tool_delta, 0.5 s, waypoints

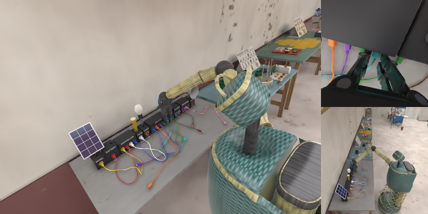R -65 919 1251, 1 100 0, 75 -1 66, 26. Base. Camera 976, -7 52 85, 99 14 0

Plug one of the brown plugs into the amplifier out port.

R494501487500500499502 B500500500
